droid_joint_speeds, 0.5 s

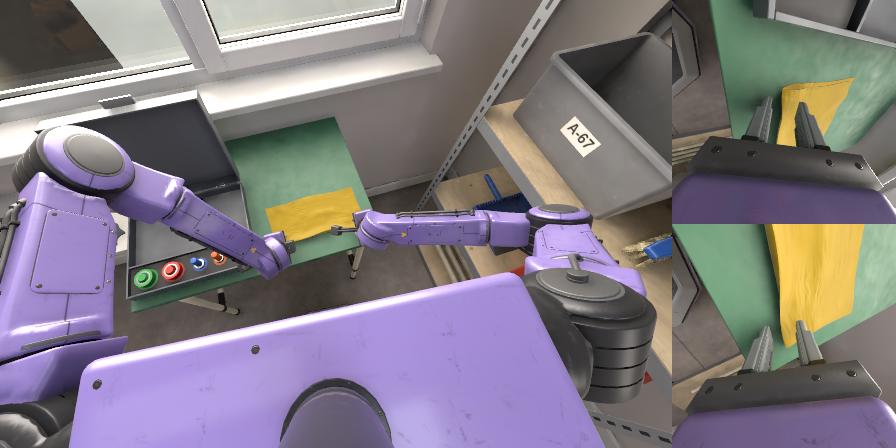R joints 39 49 93 116 -7 78 -33, 411 -146 23, 46 3 -89, 89 6 46, 34. L joints 97 7 29 115 -135 -60 73, 394 94 25, 46 -4 -89, 89 6 46, 34. Torso joints 830. Base. Head -11 66. Camera 108 -12 763, 40 -8 -91, -20 -98 0

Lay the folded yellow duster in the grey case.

[0.12, 0.02, 0.08, 0.06, 0.33, 0.17, -0.24, 0.64, 0.25, -0.01, 0.01, 0.07, 0.30, 0.32, -0.32, 0.63, 0.001, 0.000, 0.000, 0.000, 0.00, 0.00]
